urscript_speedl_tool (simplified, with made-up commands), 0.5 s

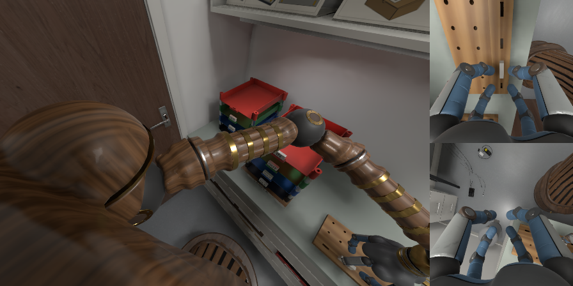R 658 545 -217, -10 90 -41, -20 39 90, 38, tips 0 -29 179, 29 0 179, 0 29 179, -29 0 179. L 519 680 7, 0 100 0, -4 0 -100, 48, tips 0 33 179, 34 0 179, 0 -34 178, -34 0 179. Base. Head 38 49. Camera 771, 0 76 65, 100 0 0

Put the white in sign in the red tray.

right: speedl(in_tool([0.000, 0.000, 0.000, 0.00, 0.00, 0.00]), a=5)
right: rq_move(206)
right: set_thumb([0.000, 0.000, 0.000])
right: set_index([0.000, 0.000, 0.000])
right: set_middle([0.000, 0.000, 0.000])
right: set_ring([0.000, 0.000, 0.000])
left: speedl(in_tool([-0.003, -0.002, 0.059, 0.00, 0.00, 0.00]), a=5)
left: rq_move(192)
left: set_thumb([0.000, 0.000, 0.000])
left: set_index([0.000, 0.000, 0.000])
left: set_middle([0.000, 0.000, 0.000])
left: set_ring([0.000, 0.000, 0.000])
set_base([0.000, 0.000, 0.000])
set_head([0.00, 0.00])
